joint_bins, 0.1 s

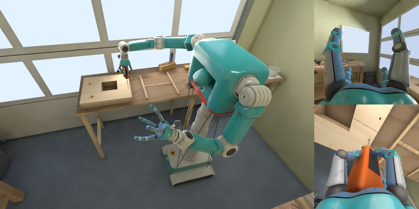R joints 56 56 -46 64 -105 89 32, 556 -435 216, 4 3 -100, -95 30 -3, 35, tips 0 -24 122, 24 0 120, 0 24 121, -24 0 122. L joints 5 11 3 117 -81 10 -121, 514 281 420, 82 -24 51, -55 -52 65, 126, tips 0 73 123, 73 0 123, 0 -73 123, -73 0 123. Torso joints 616. Base. Camera 564 667 910, -18 -69 -70, -97 22 3

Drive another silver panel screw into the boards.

128 127 128 126 128 127 127 40 128 129 127 128 128 130 128 128 129 128 128 127 128 128 128 128 128 128 128 255 128 128 128 128 128 128 128 128 128 128 128 128 128 128 128 128
